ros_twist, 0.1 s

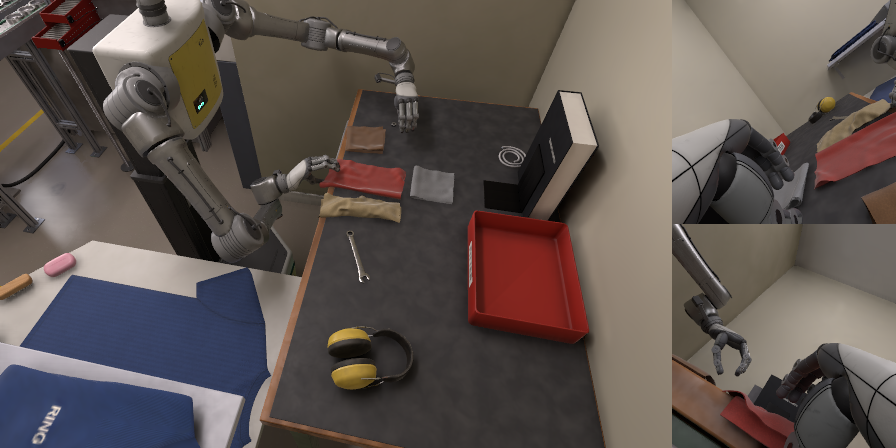R 495 6 925, 91 28 -32, 30 9 95, 61, tips 12 10 134, 24 84 135, 7 89 135, -12 91 131. L 705 175 1008, 13 -53 -84, -20 81 -55, 29, tips 15 -28 134, 24 -73 135, 7 -73 135, -11 -74 131. Base. Camera 689 -902 1820, -12 61 -78, 98 19 -1

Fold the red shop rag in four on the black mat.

right_twist: {linear: {x: 0.000, y: 0.000, z: 0.000}, angular: {x: 0.00, y: 0.00, z: 0.00}}
right_gripper: {position: 0.041}
right_thumb: {thumb_x: 0.001, thumb_y: -0.033, thumb_z: 0.009}
right_index: {index_x: 0.005, index_y: 0.016, index_z: 0.006}
right_middle: {middle_x: 0.000, middle_y: 0.010, middle_z: 0.006}
right_ring: {ring_x: 0.000, ring_y: 0.000, ring_z: 0.000}
left_twist: {linear: {x: 0.004, y: 0.002, z: -0.003}, angular: {x: 0.00, y: 0.00, z: 0.00}}
left_gripper: {position: 0.029}
left_thumb: {thumb_x: 0.000, thumb_y: 0.000, thumb_z: 0.000}
left_index: {index_x: 0.000, index_y: 0.000, index_z: 0.000}
left_middle: {middle_x: 0.000, middle_y: 0.000, middle_z: 0.000}
left_ring: {ring_x: 0.000, ring_y: 0.000, ring_z: 0.000}
cmd_vel: {linear: {x: 0.000, y: 0.000}, angular: {z: 0.00}}
